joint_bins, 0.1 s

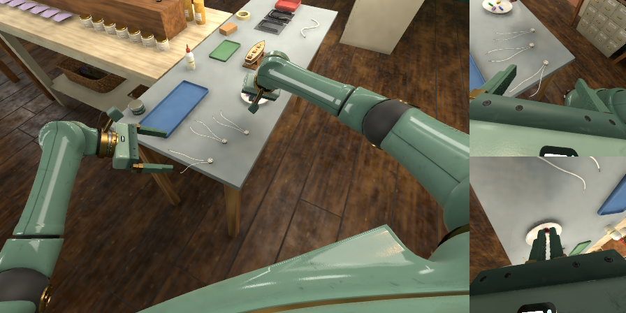R joints 61 31 -60 67 62 -70 -100, 666 -260 82, 52 1 -85, 38 89 24, 9. L joints 35 14 -20 81 107 -100 141, 505 60 116, 0 -84 -55, -100 0 -1, 110. Torso joints 363. Camera 125 -21 587, 53 -17 -83, -30 -95 0

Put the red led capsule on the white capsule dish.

128 129 126 121 120 144 110 0 128 128 128 128 128 128 128 255 128
